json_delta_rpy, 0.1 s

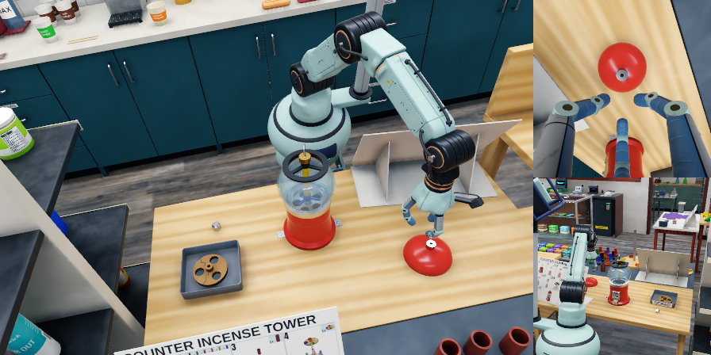R 550 145 138, -2 -1 -100, 47 -88 0, 40, tips 0 -28 147, 24 14 146, -24 14 147. Base. Camera 1082 -255 939, -71 3 -70, 16 98 -12

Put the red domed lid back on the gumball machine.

{"arm": {"position": {"x": 3.5, "y": 6.3, "z": -8.2}, "rotation": {"roll": 0.0, "pitch": 0.0, "yaw": 1.2}}}
